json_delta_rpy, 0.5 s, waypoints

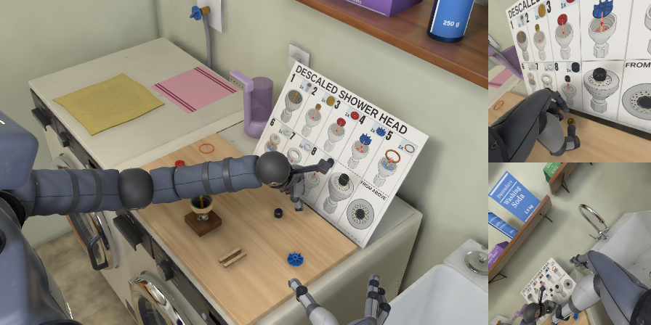R 457 -273 315, 50 86 -10, 86 -51 -7, 96, tips 15 -12 123, 21 106 124, 4 106 125, -13 107 122, -28 104 102. L 719 86 52, 20 -19 -96, -68 -73 0, 14, tips 17 -26 106, 17 -68 108, 6 -44 74, -10 -40 66, -21 -39 60. Camera 89 -569 930, 44 63 -64, 82 -57 0

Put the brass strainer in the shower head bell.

{"right": {"position": {"x": 0.1, "y": 0.6, "z": 0.1}}, "left": {"position": {"x": 1.4, "y": 8.5, "z": -34.0}, "grip": 0.16, "thumb": {"thumb_x": 0.0, "thumb_y": 0.1, "thumb_z": 0.0}, "index": {"index_x": 0.0, "index_y": 0.0, "index_z": -0.1}, "middle": {"middle_x": 0.0, "middle_y": -0.7, "middle_z": -0.2}, "ring": {"ring_x": -0.9, "ring_y": 0.0, "ring_z": -0.3}, "little": {"little_x": 0.2, "little_y": 0.0, "little_z": 0.1}}}
